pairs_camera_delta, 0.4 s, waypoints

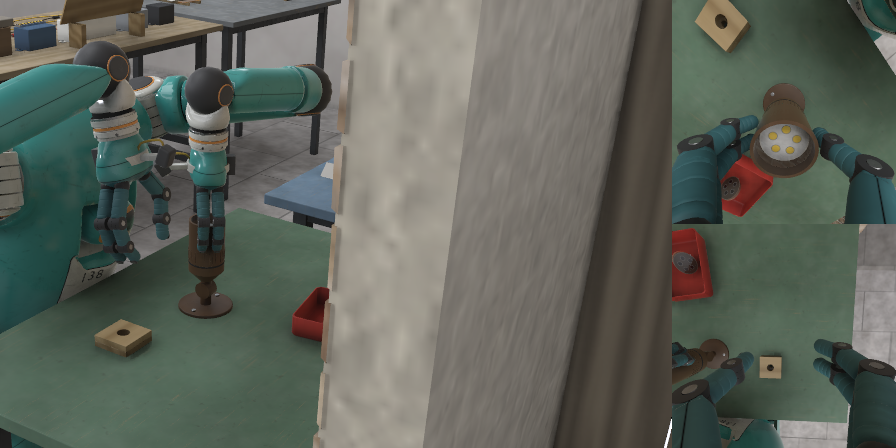R -260 22 1217, 17 94 30, -40 34 -85, 66, tips 0 -42 145, 12 41 146, -12 41 147. L -207 15 1440, -7 92 39, -24 -39 89, 58, tips 0 39 146, 12 -36 147, -12 -37 147. Camera 1563, 7 -92 -38

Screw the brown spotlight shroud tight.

R: position x=+0 y=+0 z=+0 grip=+1 thumb thumb_x=+0 thumb_y=+0 thumb_z=+0 index index_x=+0 index_y=+1 index_z=+0 middle middle_x=+0 middle_y=+1 middle_z=+0 | L: position x=+2 y=-23 z=-10 grip=+31 thumb thumb_x=+0 thumb_y=+15 thumb_z=+0 index index_x=+0 index_y=-17 index_z=+0 middle middle_x=+0 middle_y=-16 middle_z=+0
